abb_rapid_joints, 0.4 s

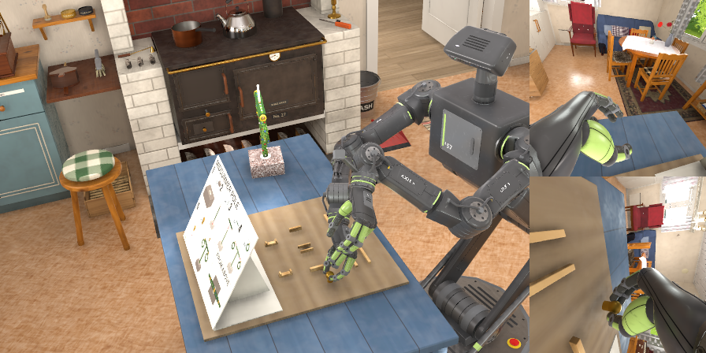R joints 71 5 -67 63 64 -45 -58, 645 112 49, 67 7 -74, -10 100 0, 16, tips 15 30 124, 23 61 126, 6 62 125, -10 40 62, -21 40 56. L joints 82 17 -51 76 12 -110 121, 679 206 251, 68 -8 -73, -11 -99 2, 46, tips 15 -16 125, 24 -78 126, 6 -78 125, -10 -40 66, -21 -39 59. Torso joints 368. Base. Camera 1279 1166 1199, -34 -76 -55, -88 46 -9
T_ROB_R: MoveAbsJ [70.7,4.6,-67.4,63.4,64.4,-44.8,-58.0], vmax, fine, tool0;
T_ROB_R: g_MoveTo 16.4;
T_ROB_R: Set_thumb [15.2,30.1,123.8];
T_ROB_R: Set_index [23.4,61.5,125.7];
T_ROB_R: Set_middle [6.4,61.6,125.4];
T_ROB_R: Set_ring [-9.7,40.0,61.7];
T_ROB_R: Set_little [-20.6,39.9,55.9];
T_ROB_L: MoveAbsJ [81.8,17.3,-50.9,75.8,12.0,-109.5,121.3], vmax, fine, tool0;
T_ROB_L: g_MoveTo 46.2;
T_ROB_L: Set_thumb [15.1,-16.3,124.5];
T_ROB_L: Set_index [23.9,-77.5,125.6];
T_ROB_L: Set_middle [6.2,-77.5,125.4];
T_ROB_L: Set_ring [-9.8,-40.2,65.8];
T_ROB_L: Set_little [-21.5,-39.3,59.3];
Set_torso [368.5];
Set_base [0.0,0.0,0.0];

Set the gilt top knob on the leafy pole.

T_ROB_R: MoveAbsJ [73.4,4.6,-66.2,64.4,65.3,-47.9,-56.8], vmax, fine, tool0;
T_ROB_R: g_MoveTo 1.7;
T_ROB_R: Set_thumb [16.1,39.1,121.5];
T_ROB_R: Set_index [22.7,56.9,124.1];
T_ROB_R: Set_middle [6.2,57.0,123.8];
T_ROB_R: Set_ring [-9.7,39.9,58.8];
T_ROB_R: Set_little [-20.9,40.3,52.9];
T_ROB_L: g_MoveTo 46.3;
T_ROB_L: Set_thumb [15.2,-16.2,124.5];
T_ROB_L: Set_ring [-9.8,-40.3,65.9];
T_ROB_L: Set_little [-21.3,-39.5,59.1];
Set_base [-0.2,-0.2,0.0];
